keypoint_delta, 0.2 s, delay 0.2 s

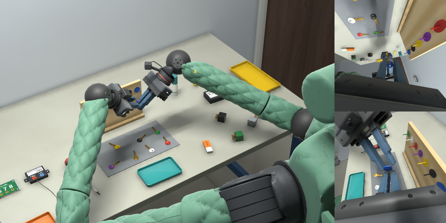R -128 1235 1571, -68 65 -34, -48 -5 88, 6. L -149 1209 1557, 47 61 63, -48 -42 77, 18. Camera 2188, -2 63 78, 100 2 0

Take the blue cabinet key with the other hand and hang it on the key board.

R500500499498499506503500496 L500500500509508486491492514
